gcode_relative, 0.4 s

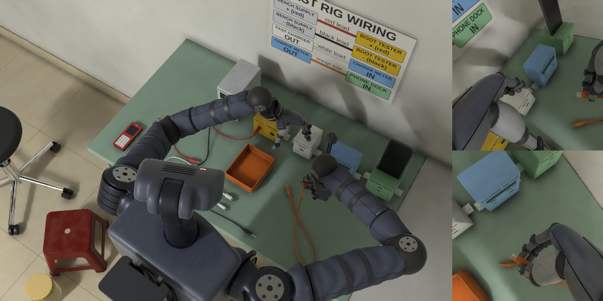R 490 -95 109, -7 63 -77, 35 -71 -61, 3, tips 16 37 124, 23 56 125, 7 55 125, -10 42 56, -22 42 51. L 559 12 158, -23 -17 -96, -85 51 11, 96, tips 15 12 123, 21 -106 124, 4 -106 125, -13 -107 122, -28 -104 102. Base. Camera -230 -374 1569, 39 32 -86, 59 -81 -3

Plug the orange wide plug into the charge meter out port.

T1 G91 G1 X16.1 Y-26.6 Z-2.8 A13.5 B5.5 C-7.1 S0.0
